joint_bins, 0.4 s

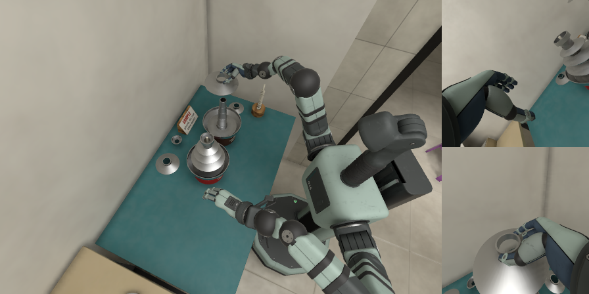R joints 155 3 -78 117 -51 14 58, 422 -553 371, 82 16 -55, 18 -98 -2, 30, tips 13 9 105, 13 67 106, 6 38 53, -8 36 47. L joints 151 35 57 117 27 3 -39, 502 23 383, 36 -25 -90, -68 59 -44, 65, tips 13 0 105, 17 -78 105, 3 -78 105, -11 -79 102. Torso joints 630. Base. Camera 534 260 1135, -7 -50 -86, -99 10 2

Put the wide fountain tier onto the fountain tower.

126 114 134 165 113 147 103 48 128 128 128 128 128 128 128 128 128 128 128 128 128 128 128 128 128 128 128 206 128 128 128 128 128 128 128 128 128 128 128 128 128 128 128 128
